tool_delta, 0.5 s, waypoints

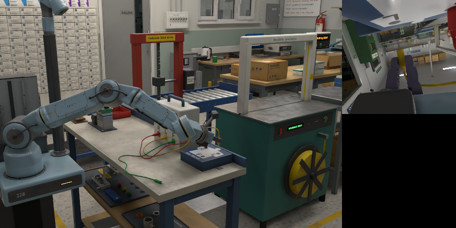R 189 482 1371, 75 42 52, -56 -1 83, 11. Base. Camera 587, 0 26 97, 100 0 0

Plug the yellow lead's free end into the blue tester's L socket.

R517501508501500500489 B500500500
